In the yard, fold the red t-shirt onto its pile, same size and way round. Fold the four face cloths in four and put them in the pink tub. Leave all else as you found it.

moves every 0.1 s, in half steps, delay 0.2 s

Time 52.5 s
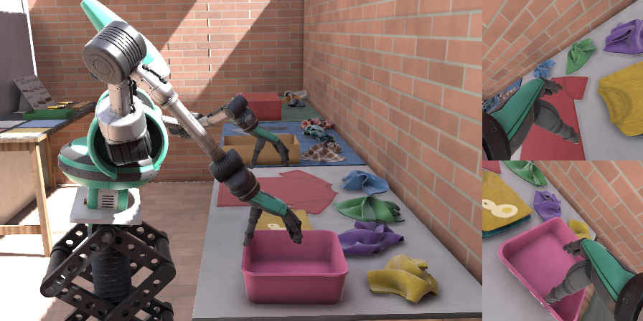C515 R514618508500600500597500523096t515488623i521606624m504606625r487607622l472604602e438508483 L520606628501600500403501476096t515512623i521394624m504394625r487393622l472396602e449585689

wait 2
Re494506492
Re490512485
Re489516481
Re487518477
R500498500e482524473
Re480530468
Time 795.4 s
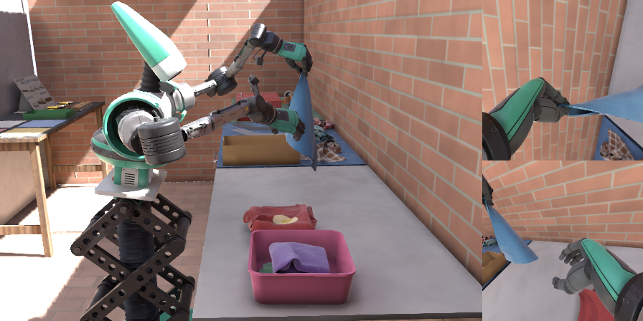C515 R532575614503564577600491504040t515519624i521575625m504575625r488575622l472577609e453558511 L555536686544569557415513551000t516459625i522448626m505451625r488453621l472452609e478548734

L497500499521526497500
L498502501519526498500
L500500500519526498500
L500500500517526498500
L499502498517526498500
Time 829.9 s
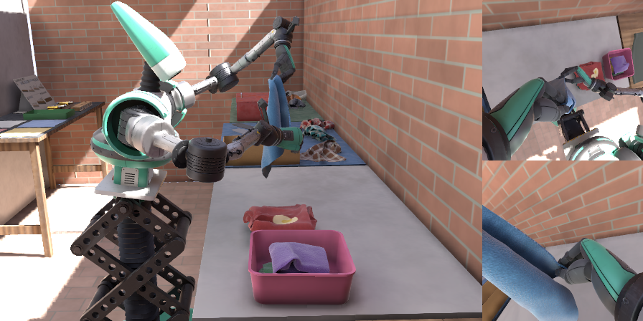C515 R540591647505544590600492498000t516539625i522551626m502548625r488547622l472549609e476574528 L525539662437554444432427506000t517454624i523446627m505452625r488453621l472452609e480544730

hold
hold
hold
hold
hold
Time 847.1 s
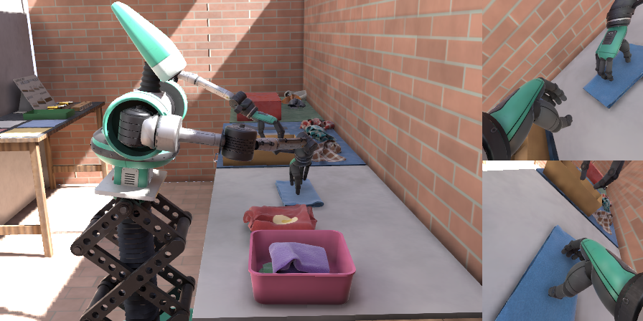C515 R547641668499600502495498600080t515499624i521594625m504594625r487595622l473596607e496578583 L528609721522597495405523522033t515477624i521430625m504429625r488429621l473427609e421538757

hold
hold
Rt501503500i500496500m500497500r500498500l500498501
Rt501505500i500494500m500495500r500496500l500496502
Ri500494500m500495500r500496500
Rt500506500i500494500m500495500r500495500l500496501
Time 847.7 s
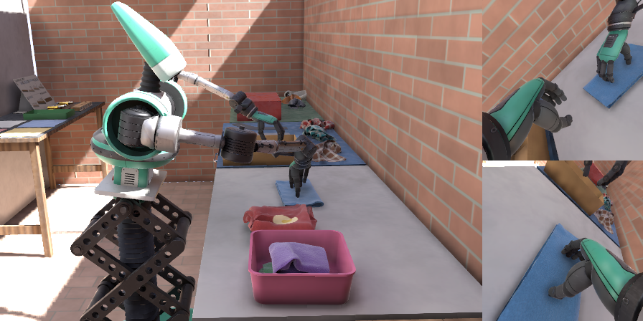C515 R547643668500600502495498600078t515500624i521592625m504593625r487594622l473595607e495579584 L528609721522597495405523522033t515477624i521430625m504429625r488429621l473427609e421538757

Rt500506500i500494500m500495500r500495500l500495501
Ri500494500m500495500r500495500l500493501
Rt500506500i500494500m500495500r500495500l500494500
Rt500506500i500495500m500495500r500495500l500495500
Rt500506500i500495500m500495500r500495500l500496500
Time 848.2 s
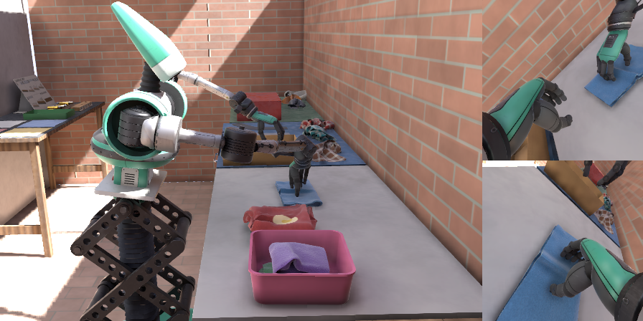C515 R547643668500600502495498600064t515506624i521583625m504586625r487586622l473585609e495579584 L528609721522597495405523522033t515477624i521430625m504429625r488429621l473427609e421538757

Rt500506500i500495500m500495500r500495500l500495500
Ri500495500m500495500r500495500l500495500
Rt500505500i500495500m500495500r500495500l500496500
Rt501505500i500496500m500495500r500495500l500495500
Rt501505500i500496500m500495500r500495500l500495500
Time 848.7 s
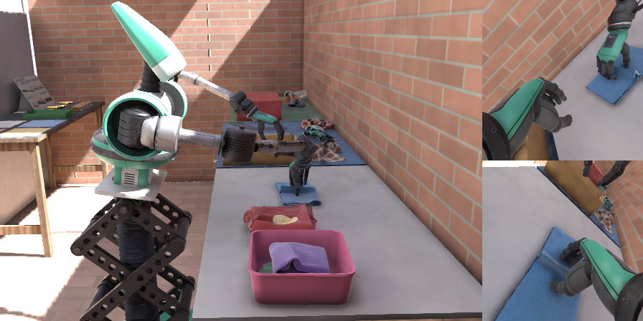C515 R547643668500600502495498600050t514512624i521576625m504579625r488578622l473578609e495579584 L528609721522597495405523522033t515477624i521430625m504429625r488429621l473427609e421538757

Rt500505500i500496500m500495500r500495500l500495500
Rt500505500i500496500m500495500r500495500l500495500
Rt500505500i500496500m500495500r500495500l500495500
Rt500505500i500496500m500495500r500495500l500495500
Rt500505500i500496500m500495500r500495500l500495500
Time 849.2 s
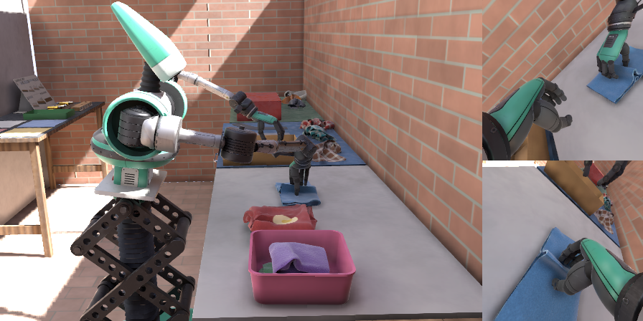C515 R547643668500600502495498600039t515517624i521570625m504572625r488570622l473570609e495579584 L528609721522597495405523522033t515477624i521430625m504429625r488429621l473427609e421538757

Rt500505500i500496500m500495500r500495500l500495500
Rt500506500i500495500m500495500r500495500l500495500
Rt500506500i500495500m500494500r500494500l500495500
Rt500506500i500495500m500494500r500494500l500495500
Rt500507500i500495500m500494500r500494500l500495500
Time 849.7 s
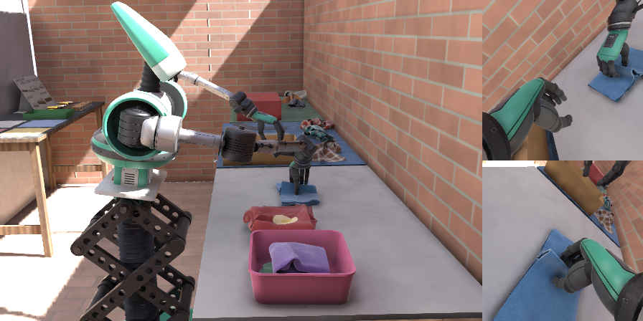C515 R547643668500600502495498600028t515522625i521565625m504565626r488563622l473562609e495579584 L528609721522597495405523522033t515477624i521430625m504429625r488429621l473427609e421538757

Rt500507500i500494500m500494500r500494500l500495500
Rt500508499i500494499m500493499r500494500l500495500
Rt501503499i500492499m500492499r500494499l500495500
Ri500492499m500492498r500493499l500495500
Rm500492498r500494499l500495500
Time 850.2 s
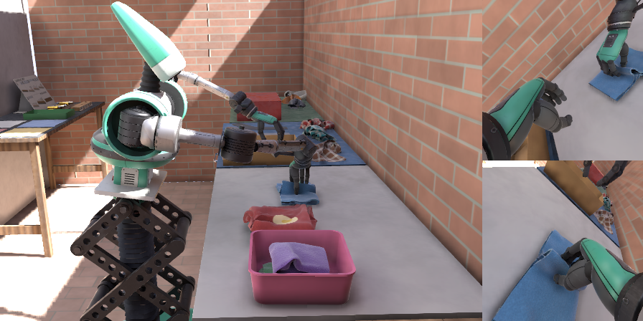C515 R547643668500600502495498600018t514526625i521560626m504559627r487554622l473554609e495579584 L528609721522597495405523522033t515477624i521430625m504429625r488429621l473427609e421538757

Ri500492499m500492499
Ri500497499
Rt501513498i500493498m500496498
R501504497t502529492i499485494m501492495
Rt504541484i498478490m501489493e500494500
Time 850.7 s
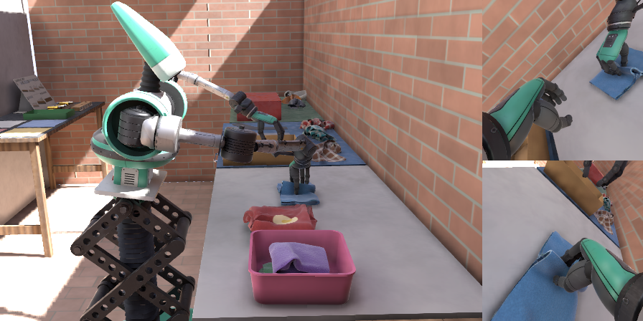C515 R547643668500600502495498600016t515523625i521555626m504553627r487548621l473549609e495579584 L528609721522597495405523522033t515477624i521430625m504429625r488429621l473427609e421538757

Rt505543481i498477489m501487493
hold
Rt506538482i498479490m502488494
Ri498478489m503488494
Rt506539482i498477489m503487494
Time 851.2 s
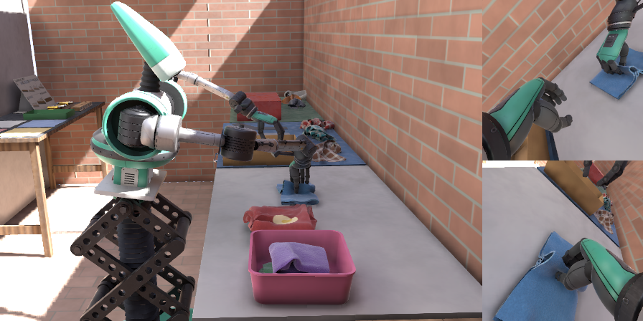C515 R547643668500600502495498600004t513532624i520551625m502551625r487548622l473549609e495578584 L528609721522597495405523522033t515477624i521430625m504429625r488429621l473427609e421538757

Rt506539482
Ri497477489m503487494
Rt505539481m501486493
Rt506540481i496476488
hold
hold
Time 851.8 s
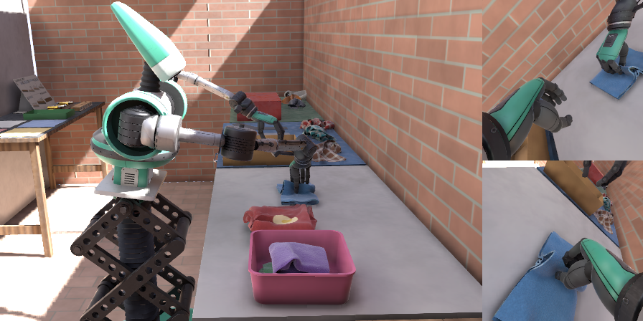C515 R547642668500600502495498600003t514532624i521551626m502550626r487548621l473549609e495578584 L528609721522597495405523522033t515477624i521430625m504429625r488429621l473427609e421538757

Rm500486492
hold
Rt505541480
hold
R500506500500500500500
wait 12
R500494500
R500480500
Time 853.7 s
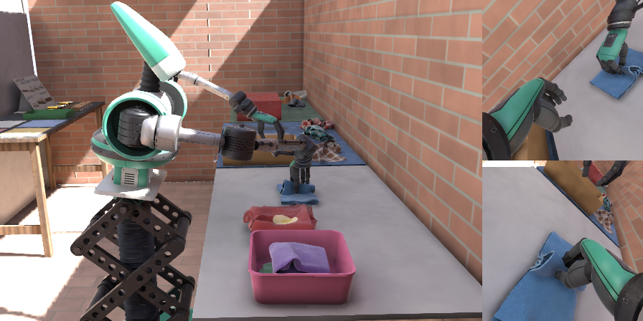C515 R547642668500600502495498600003t515532625i522551626m504550627r487548621l473549609e495578584 L528609721522597495405523522033t515477624i521430625m504429625r488429621l473427609e421538757

R500464500
R498452501
R497444499
R499444498
R499444498
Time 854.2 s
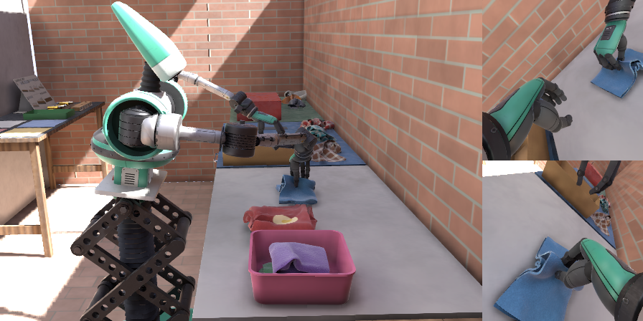C515 R547635668500600502495498600002t515533625i522551626m504550627r487548621l473549609e496575582 L528609721522597495405523522033t515477624i521430625m504429625r488429621l473427609e421538757

R497446499e502466490
R494444496500502500500
R490446494500504500500
R488446493500506500500
R485446492503506501500
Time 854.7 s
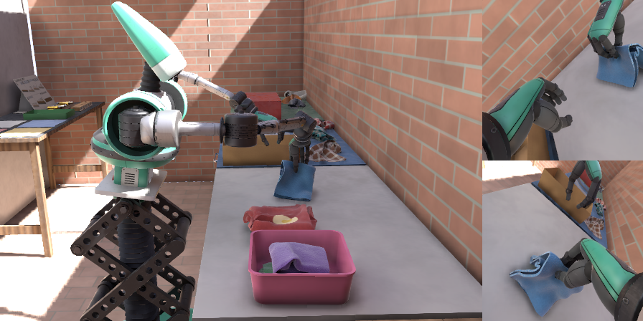C515 R546620667500600502496498600002t515533625i522551626m504550627r487548621l473549609e497567579 L528609721522597495405523522033t515477624i521430625m504429625r488429621l473427609e421538757

R480448490503508501500
R479450488500508500500e496464469
R480452490500508500500e496466473
R480458492501508502500e495472476
R483470493501506502500e495480480
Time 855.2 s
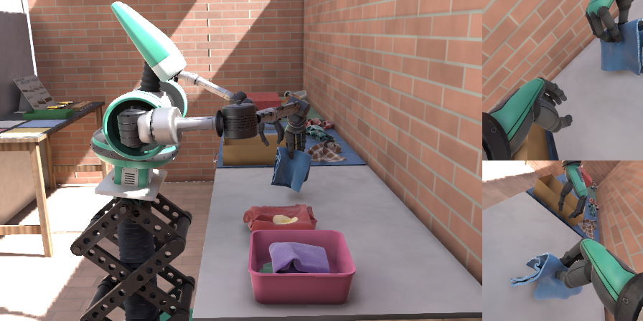C515 R541607665501600503503497600002t514533625i522551626m504550627r487548621l473549609e497559571 L528609721522597495405523522033t515477624i521430625m504429625r488429621l473427609e421538757

R488476495500504500500
R494488496
hold
hold
hold
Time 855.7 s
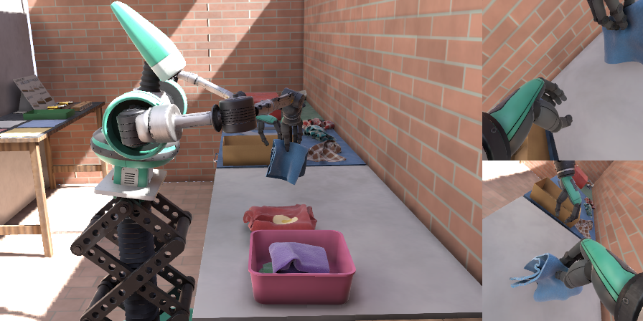C515 R538601664501600504507496600002t514533625i522551626m504550627r487548621l473549609e496554566 L528609721522597495405523522033t515477624i521430625m504429625r488429621l473427609e421538757

hold
hold
hold
hold
hold
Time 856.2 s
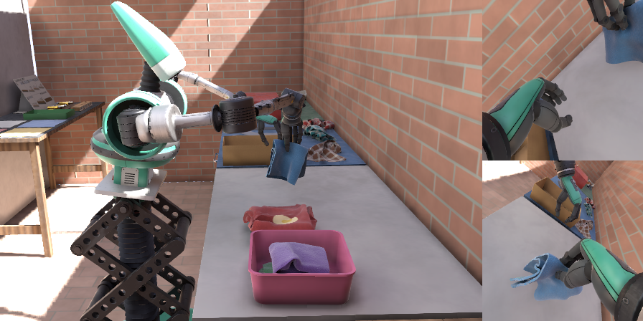C515 R538601664500600504507496600002t514533625i522551626m504550627r487548621l473549609e496554566 L528609721522597495405523522033t515477624i521430625m504429625r488429621l473427609e421538757

hold
hold
hold
hold
hold
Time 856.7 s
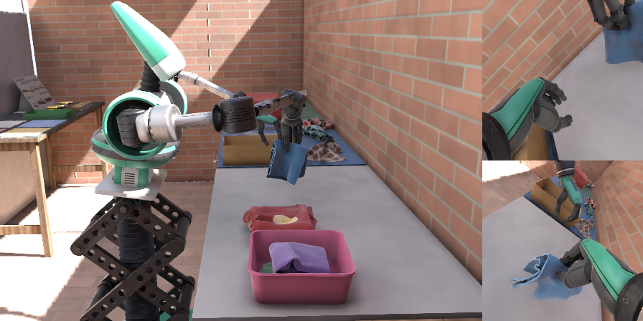C515 R538601664500600504507496600002t514533625i522551626m504550627r487548621l473549609e496554567 L528609721522597495405523522033t515477624i521430625m504429625r488429621l473427609e421538757

hold
hold
hold
hold
hold
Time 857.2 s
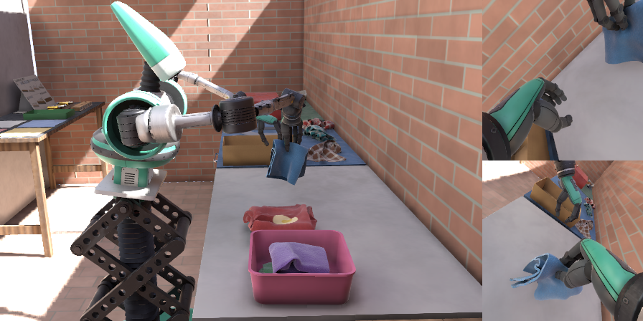C515 R538601664500600504507496600002t514533625i522551626m504550627r487548621l473549609e496554567 L528609721522597495405523522033t515477624i521430625m504429625r488429621l473427609e421538757

R498496496500502500500
R495488485500508500500
R490480469502514499500
R485472452502520499500
R482466440500524500500
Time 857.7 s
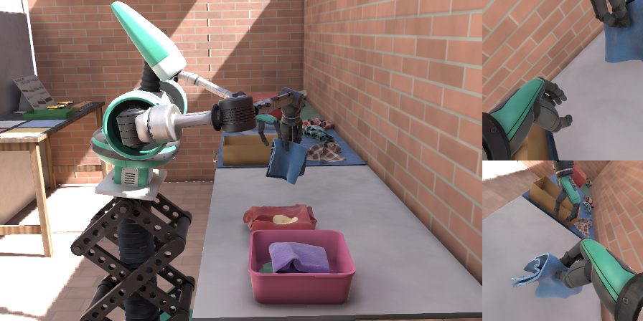C515 R538600662501600504511496599002t514533624i522551626m504550627r487548621l473549609e495553565 L529609721522597495405523522033t515477624i521430625m504429625r488429621l473427609e421538757

R481462434498528501500e467456432
R479464430499530503500e462458432
R479468430501530502500e458468432
R478474428500528500500e455474435
R480478427498528501500
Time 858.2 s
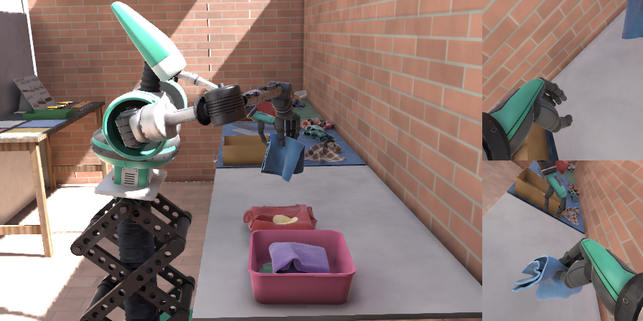C515 R533591645501600504534496594002t513534624i522550626m504550627r487548621l473549609e488544548 L528609721522597495405523522033t515477624i521430625m504429625r488429621l473427609e421538757

R481484425498530501500
R483486424498530501500
R483488424498528501500
R483490424498528501500e446498448
R483492424498530501500e446502453
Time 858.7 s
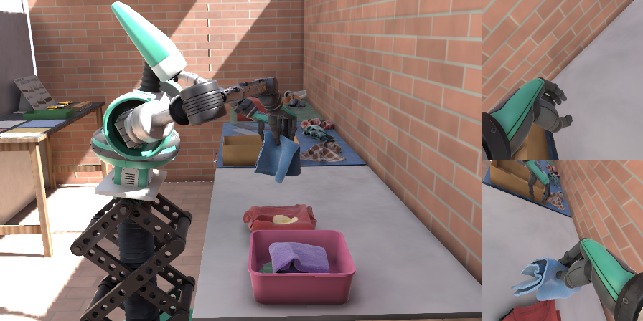C515 R528586626503600504557496582001t512534624i522550626m504550627r487548621l473549609e475540531 L528609721522597495405523522033t515477624i521430625m504429625r488429621l473427609e421538757

R483492424497530504500e444504454
R484494421497530504500
R486492420496528502500
R484494421496528502500
R484494421497528504500
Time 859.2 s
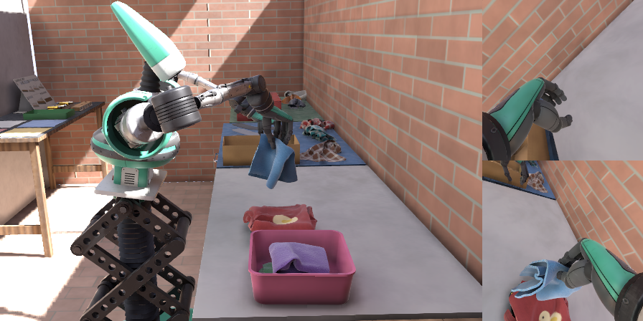C515 R524584606502600502577497564001t510534624i522549625m504551627r487548621l473549609e461542518 L528609721522597495405523522033t515477624i521430625m504429625r488429621l473427609e421538757

R482496422499528503500
R480498423499526503500
R480498423496524502500
R478498422496524502500
R476500423499526503500
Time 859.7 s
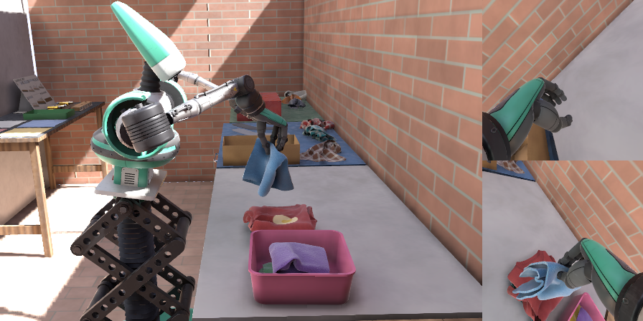C515 R519584586501600501590499544001t509534624i522549625m504551627r487548621l473549609e446550509 L528609721522597495405523522033t515477624i521430625m504429625r488429621l473427609e421538757

R474500424499528503500
R474502424497528504500
R471502423497526504500
R470504424499526503500
R468504425499524503500e445550502
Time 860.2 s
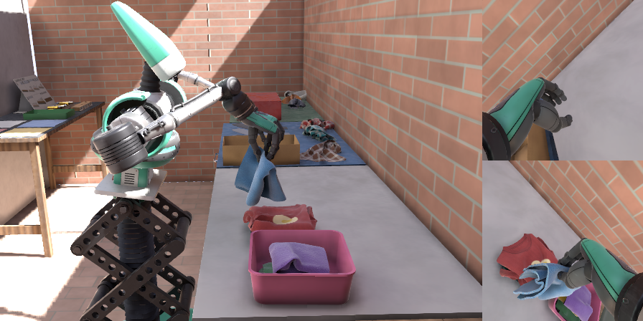C515 R512584565499600501598501521000t509534624i522548625m504551627r487548621l473549609e431560505 L528609721522597495405523522033t515477624i521430625m504429625r488429621l473427609e421538757

R468504425499522503500e452550506
R467504427499520503500e451546508
R466506430497516504500e452540510
R467506432497512504500e457542512
R467508432499510503500
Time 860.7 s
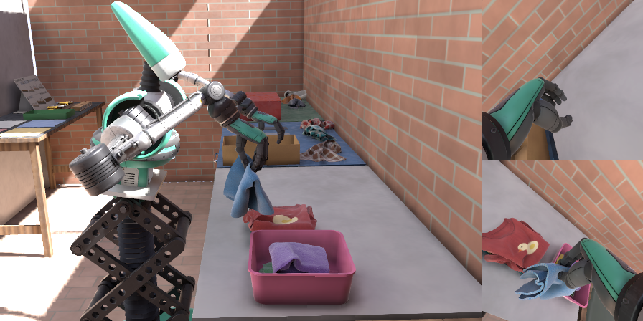C515 R503586546498600501600502501000t508534624i522548625m504551627r487548622l473549609e416573505 L528609721522597495405523522033t515477624i521430625m504429625r488429621l473427609e421538757

R465512433499506503500
R464520435499504503500
R463530438500504504500
R462536441e456536528
R465536446499502503500e460534528
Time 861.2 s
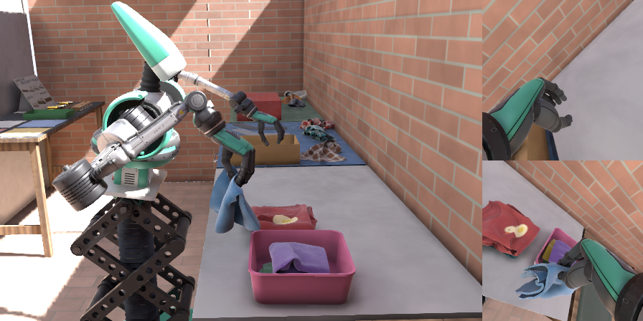C515 R494589529496600501600504495000t508534624i522547625m504551627r487548622l473549609e404583510 L528609721522597495405523522033t515477624i521430625m504429625r488429621l473427609e421538757

R468532453499502503500e466526526
R476526465e474516519
R481520476499500503500e482510513
R489512487
hold
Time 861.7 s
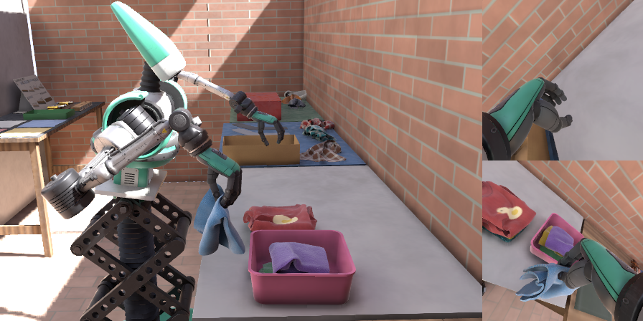C515 R486598517494600501600506493000t508534624i522547625m504551627r487548622l473549609e394591517 L528609721522597495405523522033t515477624i521430625m504429625r488429621l473427609e421538757

hold
hold
hold
hold
hold
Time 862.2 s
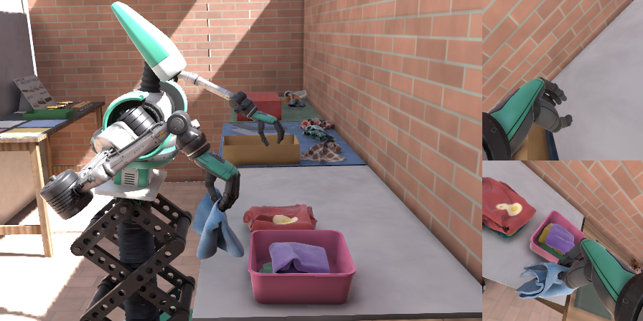C515 R485599516493600501600507494000t508534624i522547625m504551627r487548622l473549609e392591518 L528609721522597495405523522033t515477624i521430625m504429625r488429621l473427609e421538757

hold
hold
hold
hold
hold
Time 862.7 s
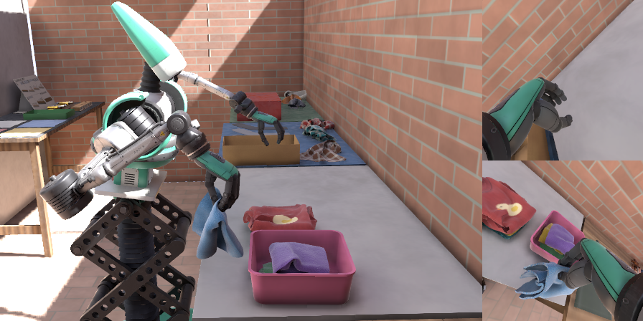C515 R485599516493600501600507494000t508534624i522547625m504551627r487548622l473549609e392591518 L528609721522597495405523522033t515477624i521430625m504429625r488429621l473427609e421538757

hold
hold
hold
hold
R504508500501500502500
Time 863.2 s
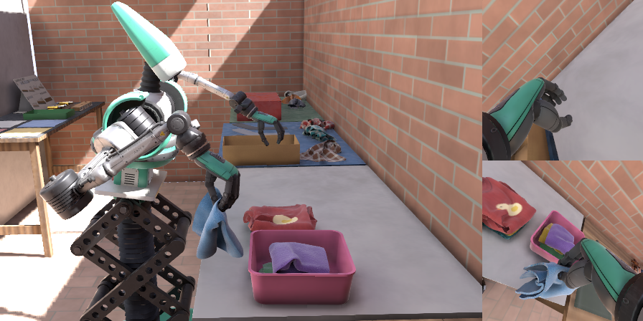C515 R485599516493600501600507494000t508534624i522547625m504551627r487548622l473549609e392591518 L528609721522597495405523522033t515477624i521430625m504429625r488429621l473427609e421538757

R511518499500500504500
R517526498499498507500
R523528498500498509500
R528524498500498509500
R530518499502500508500
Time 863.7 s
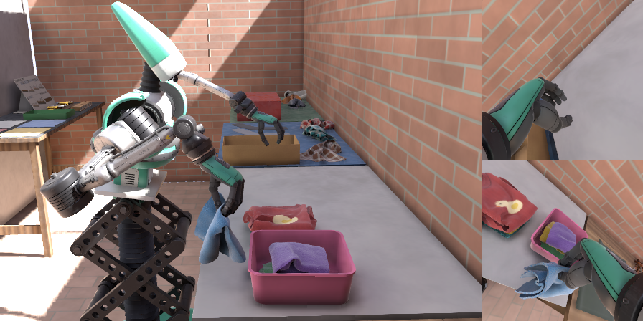C515 R488603516490599501599511495000t508534624i522547625m504551627r487548622l473549609e393590516 L528609721522597495405523522033t515477624i521430625m504429625r488429621l473427609e421538757

R536512500501500506500e537482480
R539508499499500507500
R541504498499500507500
R543504497500502509500
R544504499502500508500
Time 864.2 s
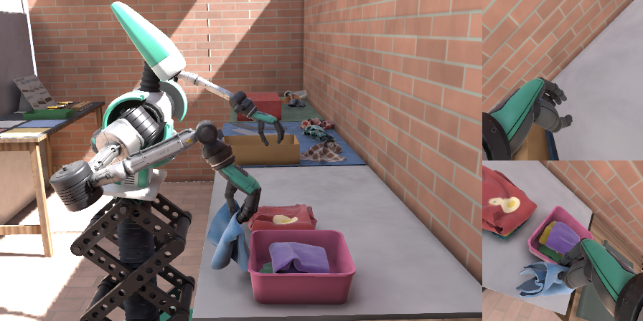C515 R497607515482598501598518495000t508534624i522547625m504551627r487548622l473549609e402584511 L528609721522597495405523522033t515477624i521430625m504429625r488429621l473427609e421538757

R544504499501500506500
R542506500499500507500
R541504498499500507500
R539504499501500506500
R539504499501500506500
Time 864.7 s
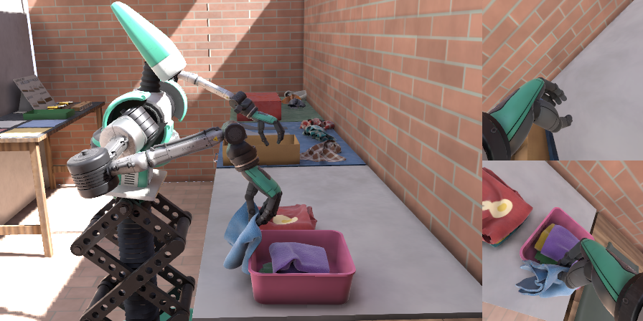C515 R508608515474597501597526495000t508534624i522547625m504551627r487548622l473549609e414575506 L528609721522597495405523522033t515477624i521430625m504429625r488429621l473427609e421538757

R541506498499500507500
R542506500500500509500
R541508498501500506500
R541506498501500506500
R535506499
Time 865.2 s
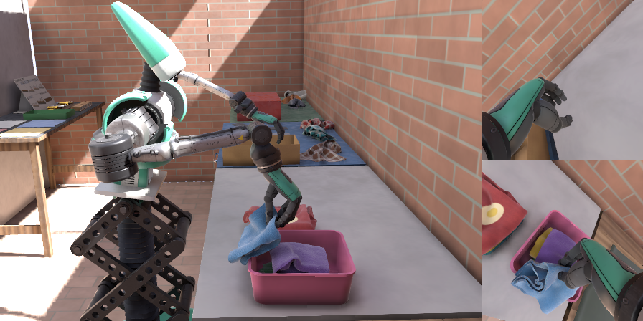C515 R518610514467594502594533496000t508534624i522547625m504551627r487548622l473549609e426566504 L528609721522597495405523522033t515477624i521430625m504429625r488429621l473427609e421538757

R531506500500500504500
R524506499500500504500
R518504500
R509500500
hold
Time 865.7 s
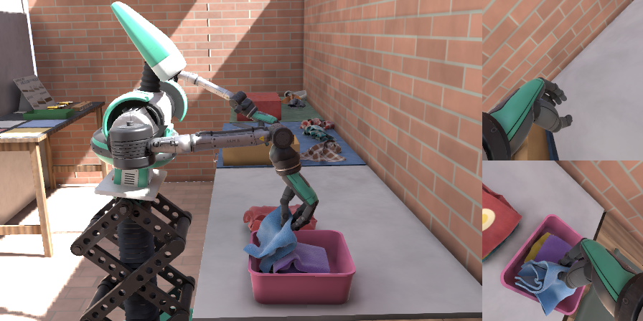C515 R526612514463593502593537496000t508534624i522547625m504551627r487548622l473549609e437560506 L528609721522597495405523522033t515477624i521430625m504429625r488429621l473427609e421538757

hold
hold
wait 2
R506500499
R513502498499500503500
R520502499500500504500e526482507
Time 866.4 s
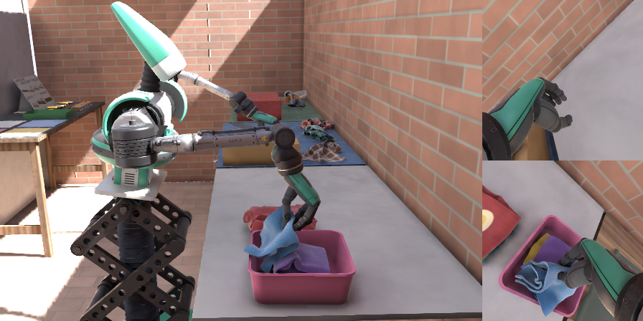C515 R527612514463593502593537496000t508534624i522547625m504551627r487548622l473549609e438559506 L528609721522597495405523522033t515477624i521430625m504429625r488429621l473427609e421538757

R522502500e529480510
R525502501501500502500e530482512 L500500500
R524506499499498503500e528486513
R526504498e532488511
R528504498499498503500e529494510
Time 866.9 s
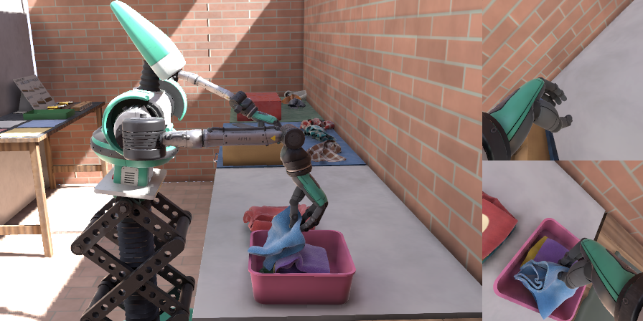C515 R531612513461592503592539496000t508534624i522547625m504551627r487548622l473549609e444555508 L528609721522597495405523522033t515477624i521430625m504429625r488429621l473427609e421538758

R526504498
R525506501501498502500
R525506501500498500500
R526506498500496500500
R523508498
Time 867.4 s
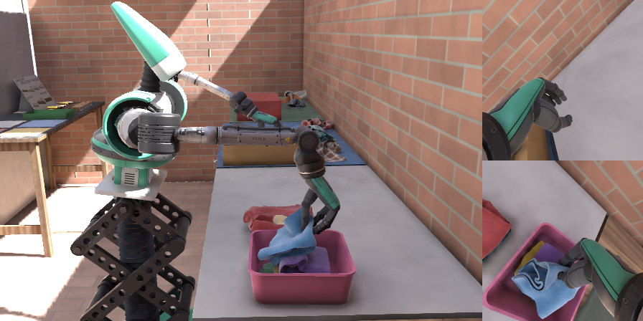C515 R538614513459591502591541497000t508534624i522547625m504551627r487548622l473549609e452553511 L528609721522597495405523522033t515477624i521430625m504429625r488429621l473427609e421538757

R520506499500498500500
R515504499498498501500
R511502499
R504502500
R502500499500500500500
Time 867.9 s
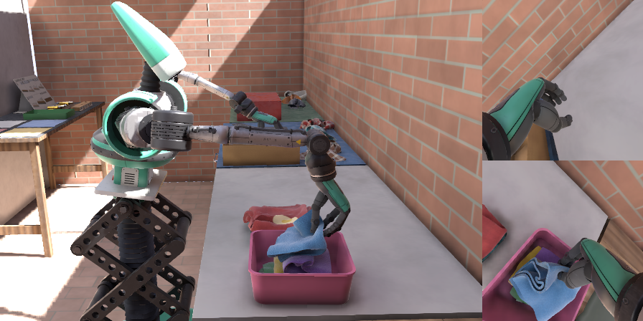C515 R544615513458591500591542500000t508534624i522547625m504551627r487548622l473549609e459553514 L528609721522597495405523522033t515477624i521430625m504429625r488429621l473427609e421538757

hold
R500500500
hold
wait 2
R500500500502504504500
R503502501502508508500
